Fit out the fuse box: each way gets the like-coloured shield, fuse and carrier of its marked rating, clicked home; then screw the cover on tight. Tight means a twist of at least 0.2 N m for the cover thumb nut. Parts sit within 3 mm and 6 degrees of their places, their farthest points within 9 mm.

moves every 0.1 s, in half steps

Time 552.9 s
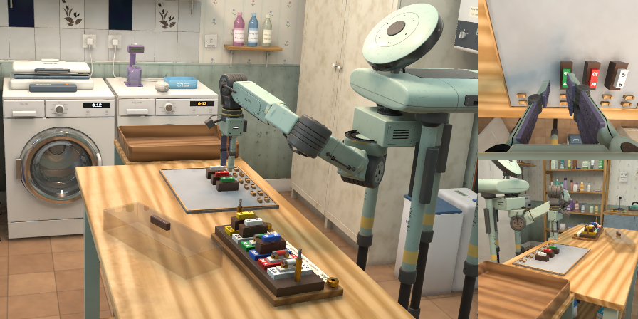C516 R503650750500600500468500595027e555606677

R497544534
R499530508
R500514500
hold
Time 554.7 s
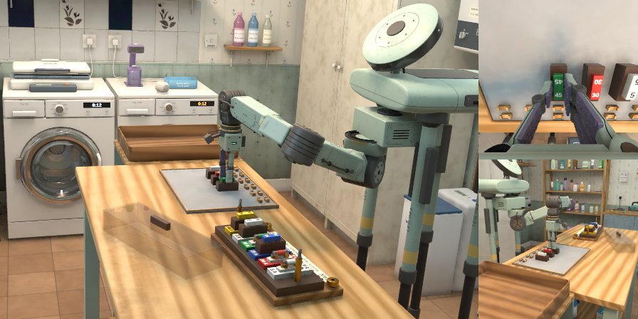C516 R502661752500600500468499595016e551612677

hold
hold
hold
hold
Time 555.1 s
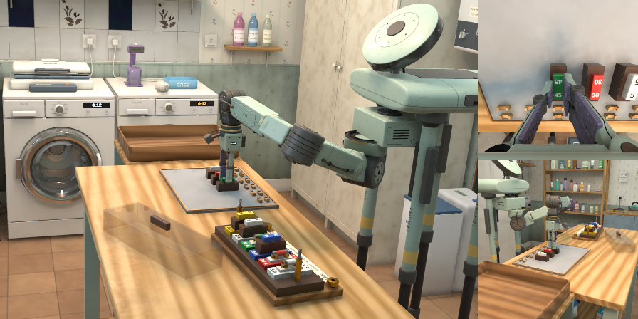C516 R502662752500600500468499595015e551612677

R500496500
R500484500
R502470496
R504448476500498500500
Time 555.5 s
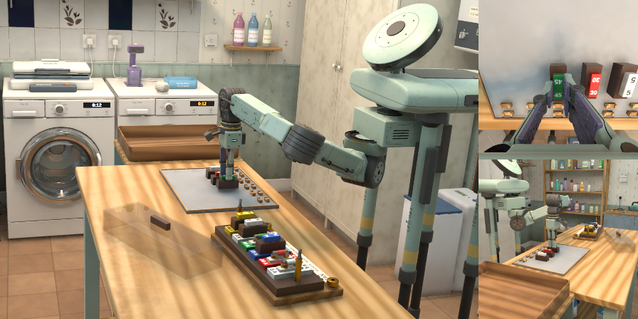C516 R502658752500600500468499595015e552611677

R508434451
R514436423500498500500
R517448402e559500457
R520460390498498498500e565510453
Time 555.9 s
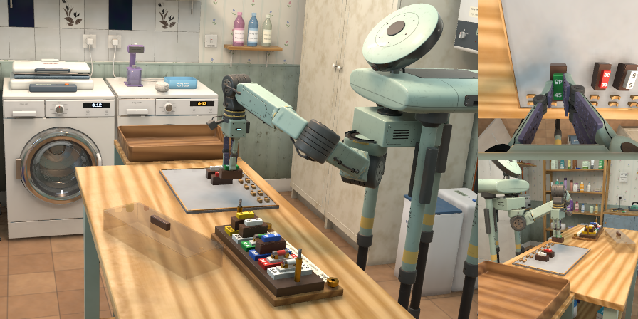C516 R505646737499600501467499594015e562608671

R520470388498496498500
R519474384
R519476382
R519480384500498500500e580492472
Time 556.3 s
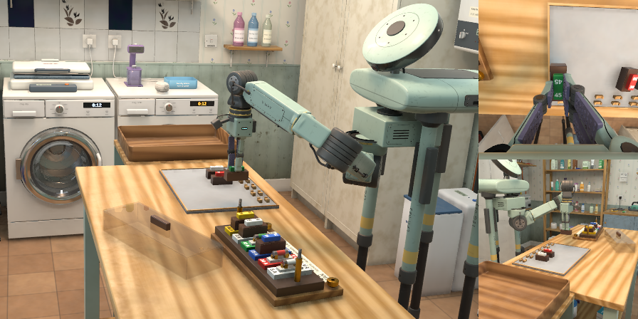C516 R509640714499600500466499594015e576611662

R519480384e579486480
R521478384498498500500e567496483
R522480386498498500500e559494490
R519480384e560482496
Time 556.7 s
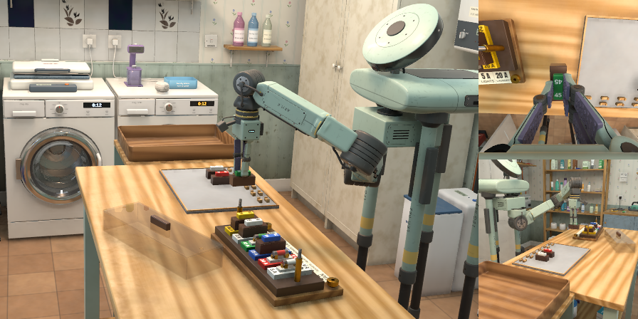C516 R513636691499600501464499593015e591610658

R520480388500498498500e550486498
R522480386498498500500e538498495
R520482386498496500500e530502496
R520480386e531482506
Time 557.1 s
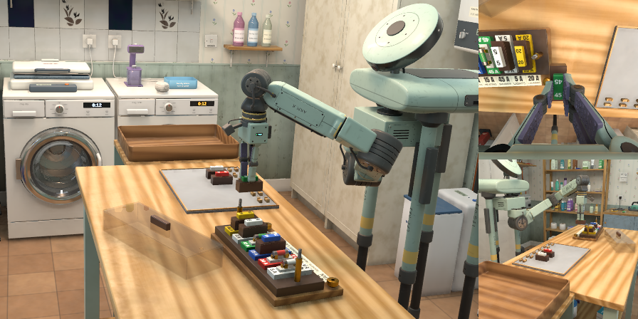C516 R518632668499600501463499593015e600609658

R519480384e523478508
R519484384498498500500
R520494386
R519506384498498500500
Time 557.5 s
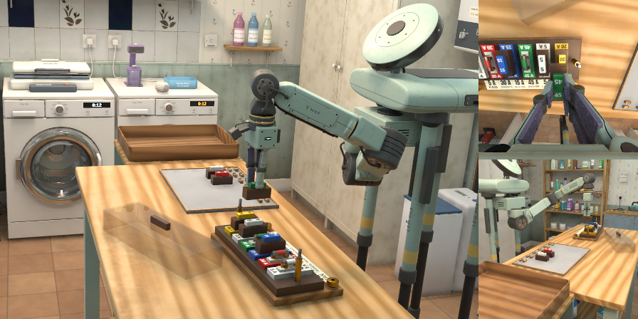C516 R522629644500600501461499592015e602606658

R518522392498498500500
R514548413498498500500
R509568437498498500500
R503564466
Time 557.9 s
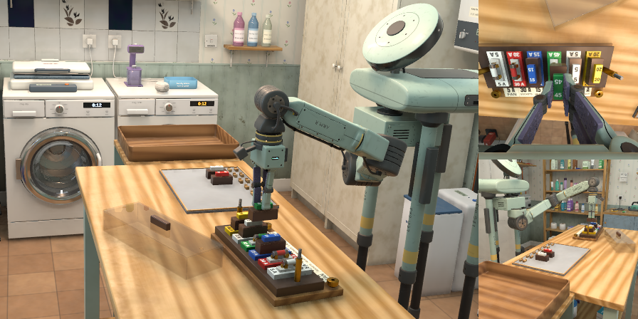C516 R526637626500600501460499592015e603611656

R499544488
R498522500
hold
hold
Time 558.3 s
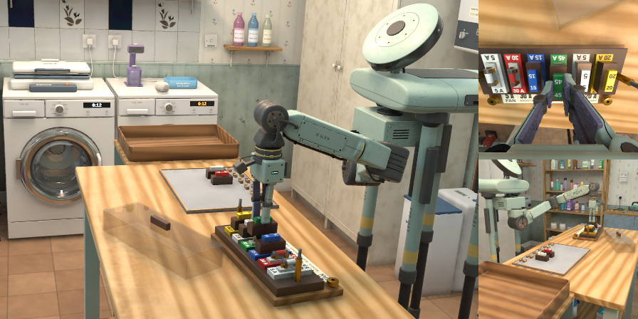C516 R526643624499600500460500592015e604614655

hold
R500510502
R500520502500498500500
R500526502
R498524502
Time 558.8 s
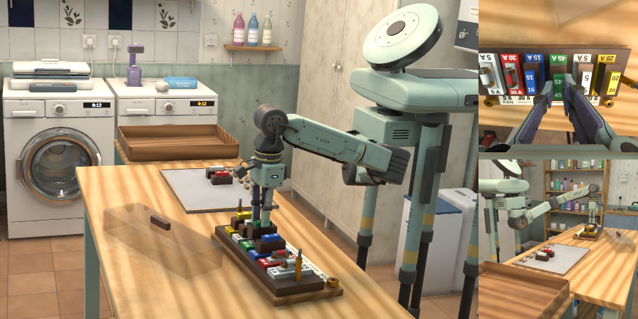C516 R526646624500600500459500591015e605616654

R500524500
R500526500e510502499
R500536500e512498501
R500538500e510498501
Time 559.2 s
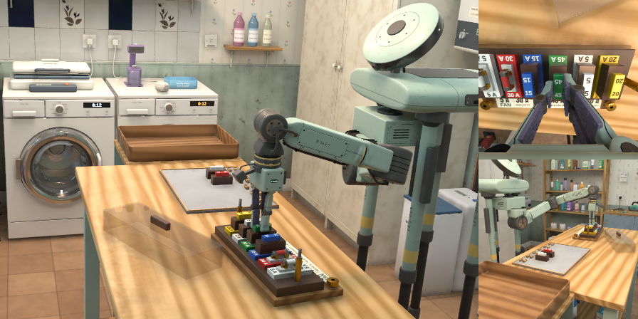C516 R525649625499600499459501591015e606615655

hold
hold
R500528498
R500514500
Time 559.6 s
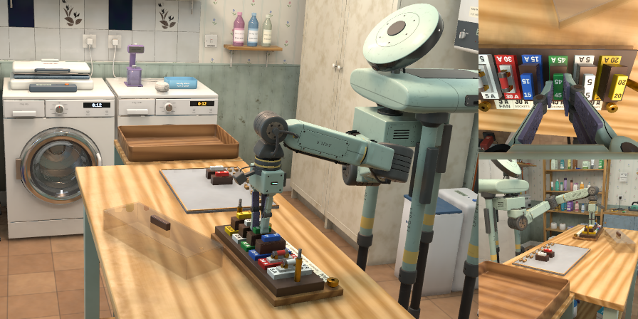C516 R525650624499600499459500591015e607615655

R500506500
R500500500
R500498500
hold
hold
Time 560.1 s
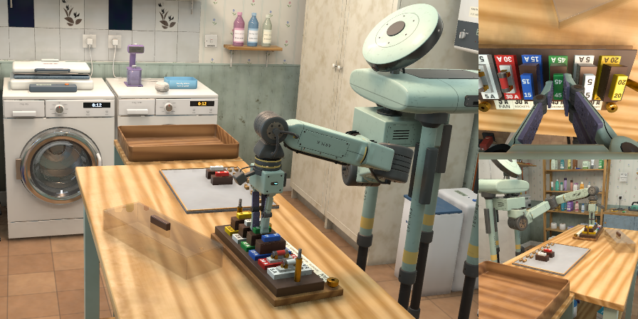C516 R525650624498600500459500591015e607615655

R500498500500500498510
R500498500500500498508
hold
hold
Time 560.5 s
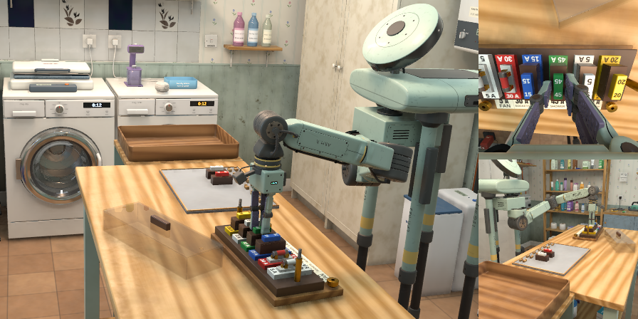C516 R525650624499600499459500591023e607615655

R500492500
R500480500
R497464512
R495452535500502500500
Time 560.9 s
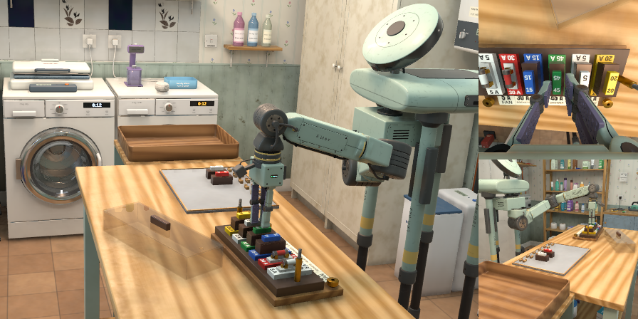C516 R525645626499600499459500591023e606613656

R489454563500502500504
R483464590500502500500
R480482606
R478492612502502500500
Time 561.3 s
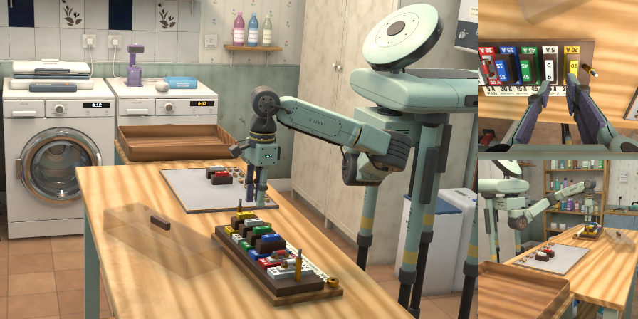C516 R522638644499600499460501592027e606608658

R478498614502502500500
R477502616502502500500
R477506616
R478508614502502500500
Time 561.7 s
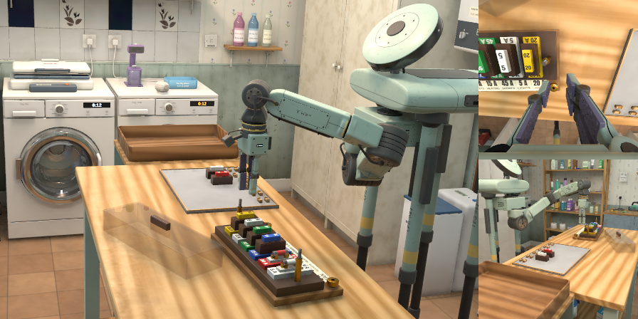C516 R517639668499600499461501592027e604605659

R477508616
R479506616502502500500
R477506618502502500500e448496508
R477506616502504500500e436510505
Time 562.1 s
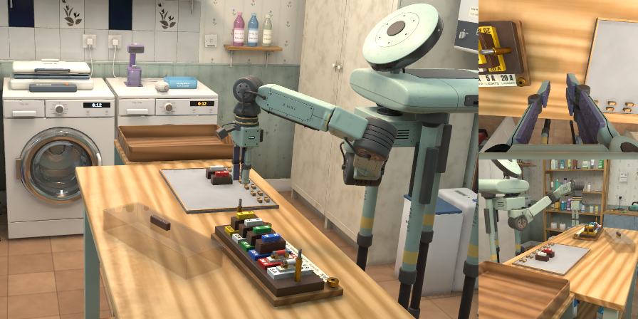C516 R512640691500600499463500593027e596602662

R476508614e435504511
R478508614e429504515
R479506616500502500500e421508518
R477506616e420504526
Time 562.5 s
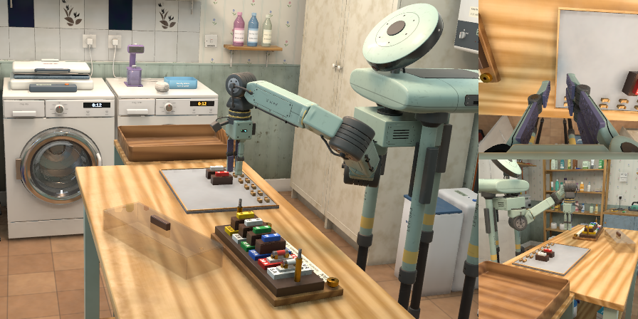C516 R508642715500600499465501593027e581603664

R476506614502502500500e416506532
R479506616502502500500e412510537
R478506614e417502544
R478510614500502500500e422496554
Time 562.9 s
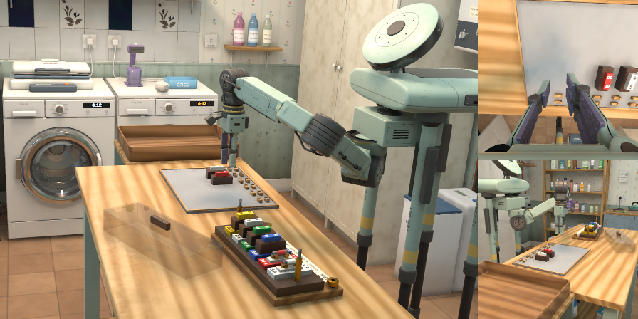C516 R503643738500600500465501594027e564603672

R478512612e416512556
R478518614502502500500e416518560
R478528604502502500500e430512559
R483540592e444508556
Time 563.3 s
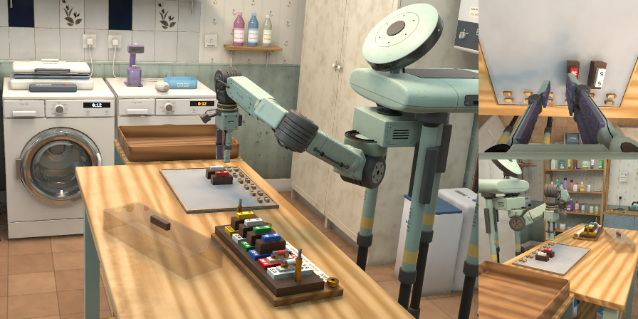C516 R499647760501600500467501594027e547605685

R487542565500502502500
R492540533
R499528508
R500514498
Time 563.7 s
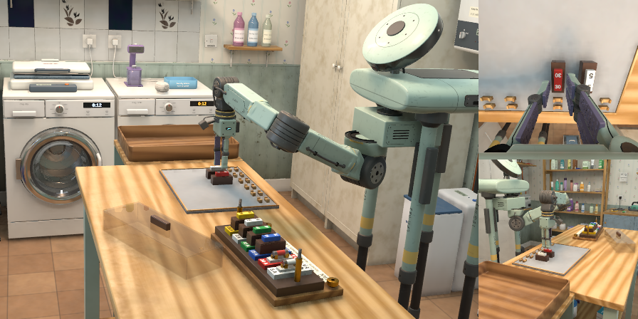C516 R497654767500600500468500595027e542607690

R500504498
hold
hold
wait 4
R502514500
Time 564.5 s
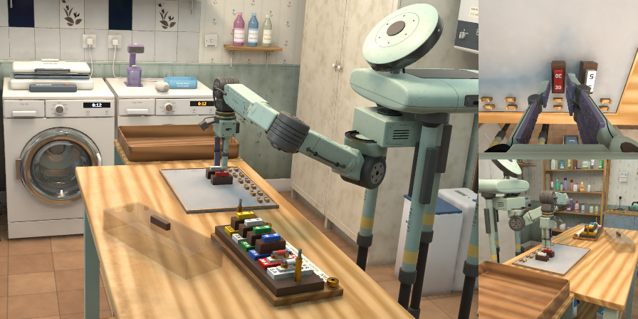C516 R497655767500600500468500595027e542607690

R502530500500502500500
R500536500
R500530500
R500516500
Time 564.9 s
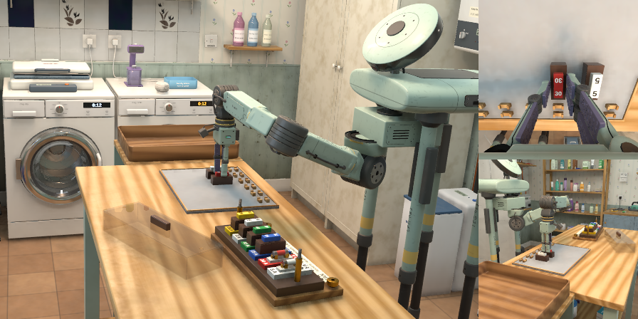C516 R498661767500600500468500595027e541610689

hold
R500500500
R500500500502500500481
hold
R500500500500500500500
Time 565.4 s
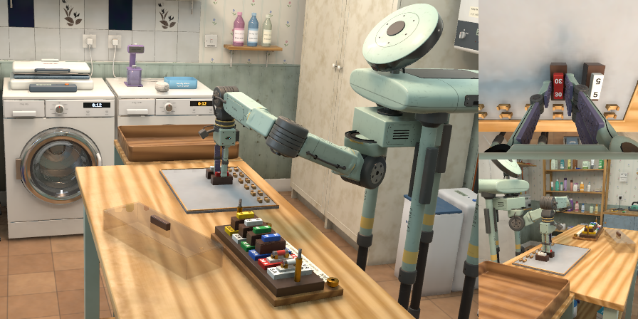C516 R498662767500600501468499595019e541610688

hold
hold
hold
hold
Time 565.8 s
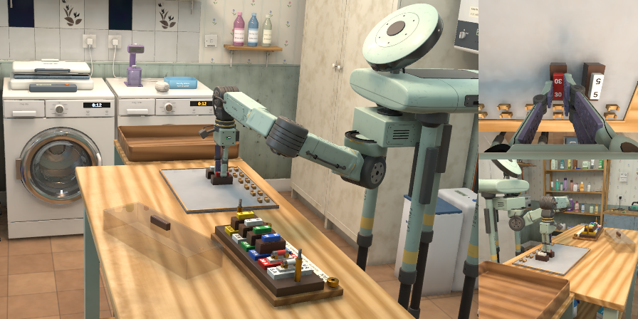C516 R498662767500600500468500595015e541610688

hold
R500498500
R500484500
R500468496
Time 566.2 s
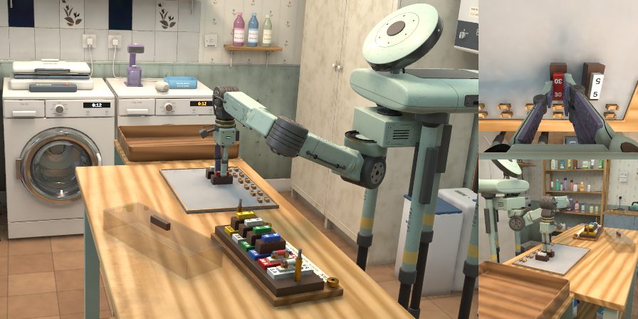C516 R498660767500600500468500595015e542610689

R504446476
R510430451500498500500
R518432420
R523446400500498500500
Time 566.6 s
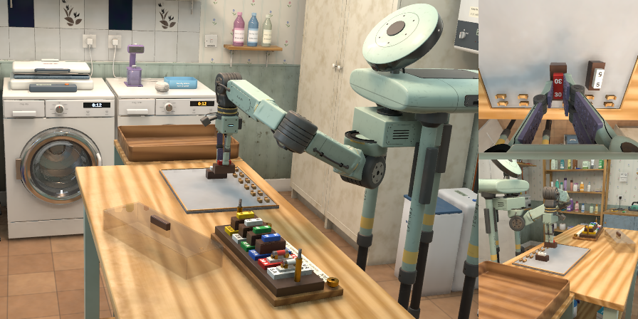C516 R500648758500600501468499595015e548606684

R526462388e567506435
R526472386498498498500e567514437
R527480384498498498500e570518441
R526484386e568520447
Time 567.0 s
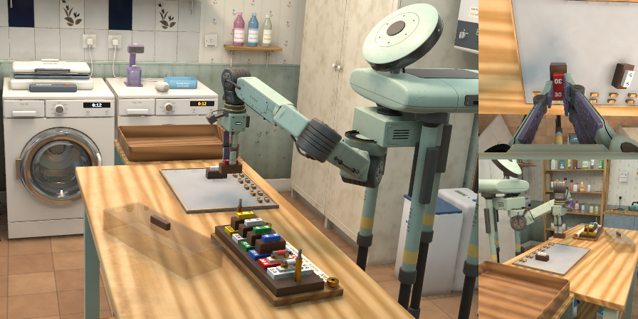C516 R505642735500600501466499594015e563608670

R525486384500498498500
R525486384
R526486386498498500500e586494468
R525484384498498500500e586488476
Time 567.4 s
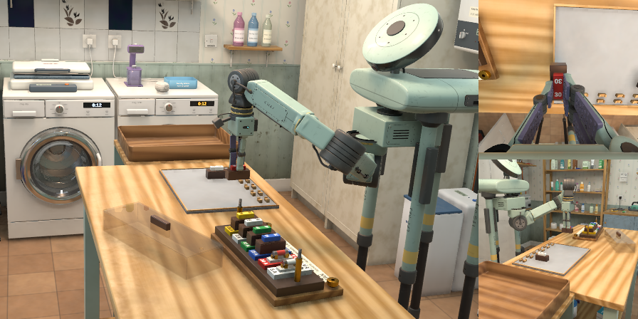C516 R510639711500600501465499594015e579611661

R527484384e577494480
R525486384500498500500e575490486
R527486382e570488491
R527484384498498500500
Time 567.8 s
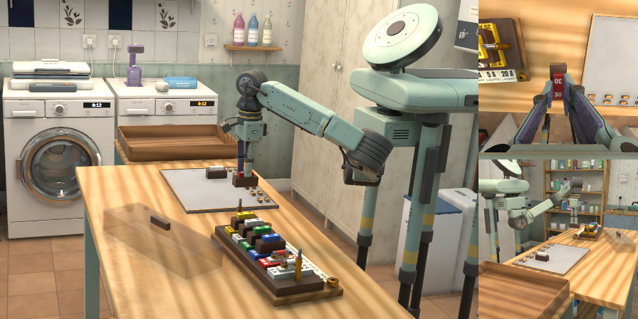C516 R516635687500600501464499593015e595609658

R527484384498498500500e550496496
R525486384e548482504
R526484386498498498500
R525484382
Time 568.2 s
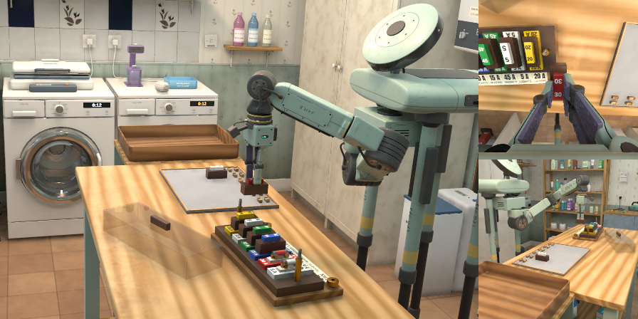C516 R522632663500600501463499593015e604607658

R525486384498498500500
R525486384
R527484382498498500500
R525486382
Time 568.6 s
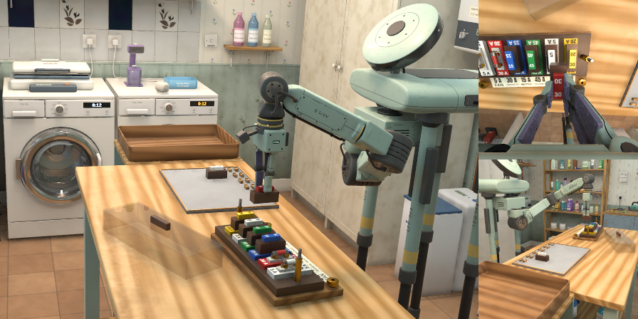C516 R527629639500600501462499592015e606608658

R523490384498498500500
R524496386498498500500e476494504
R524510386498498500500e470496502
R522528392498498500500
